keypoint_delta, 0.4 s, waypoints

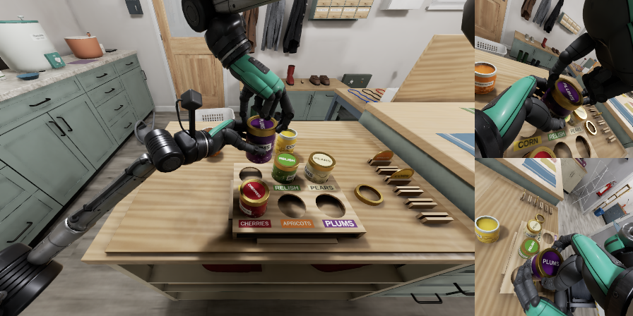R 57 182 329, 0 100 1, 94 0 -34, 66, tips 16 7 124, 24 88 125, 6 88 126, -10 43 55, -22 42 51. L 54 235 327, 93 37 1, 0 1 -100, 65, tips 14 -9 125, 21 -89 125, 4 -90 126, -13 -89 122, -28 -85 109. Base. Head 0 30. Camera 434, 0 67 75, 100 0 0

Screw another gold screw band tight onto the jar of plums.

R501499500493501496505501505t500497500i500503500m500503500r500500500l501500501 L500499499501500516501500486t504468495i500518499m500510499r501504500l500500500 B500500500
